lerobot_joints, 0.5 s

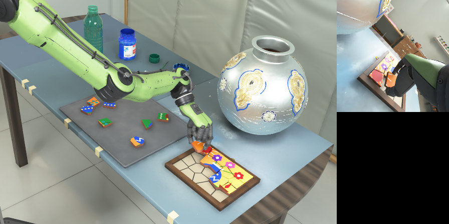R joints 10 44 54 -90 97, 294 -648 62, -24 -5 -97, -46 -87 16, 27, tips 15 18 124, 15 75 125, 7 45 62, -10 43 56. Torso joints 774. Base. Camera -775 -714 932, 81 13 -58, 22 -97 8
{"j1.pos": 10.4, "j2.pos": 44.3, "j3.pos": 53.9, "j4.pos": -89.8, "j5.pos": 96.7, "grip.pos": 28, "thumb_x.pos": 15.1, "thumb_y.pos": 18.1, "thumb_z.pos": 124.3, "index_x.pos": 15.3, "index_y.pos": 74.8, "index_z.pos": 125.3, "middle_x.pos": 6.5, "middle_y.pos": 45.3, "middle_z.pos": 62.5, "ring_x.pos": -9.8, "ring_y.pos": 42.9, "ring_z.pos": 55.6, "t1.pos": 774.5, "forward.pos": 0.0, "left.pos": 0.0, "turn_left.pos": 0.0}

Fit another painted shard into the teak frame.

{"j1.pos": 10.4, "j2.pos": 44.3, "j3.pos": 53.8, "j4.pos": -89.6, "j5.pos": 96.7, "grip.pos": 12, "thumb_x.pos": 15.5, "thumb_y.pos": 31.6, "thumb_z.pos": 122.2, "index_x.pos": 16.5, "index_y.pos": 62.0, "index_z.pos": 123.3, "middle_x.pos": 6.5, "middle_y.pos": 44.6, "middle_z.pos": 63.0, "ring_x.pos": -9.8, "ring_y.pos": 43.0, "ring_z.pos": 55.5, "t1.pos": 774.5, "forward.pos": 0.1, "left.pos": 0.0, "turn_left.pos": -1.0}
